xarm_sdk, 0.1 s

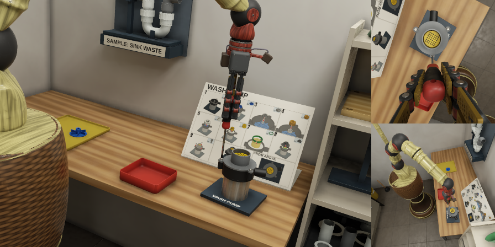R 466 -466 295, 0 1 -100, -93 -37 0, 30. Base. Camera -635 -738 666, 88 32 -36, 38 -92 11
arm.set_servo_cartesian([466.0, -465.9, 294.9, -180.0, 0.6, -68.4])
arm.set_gripper_position(195)
base.move(0.0, 0.0, 0.0)

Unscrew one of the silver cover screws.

arm.set_servo_cartesian([465.6, -464.9, 298.6, -180.3, 0.1, -75.2])
arm.set_gripper_position(135)
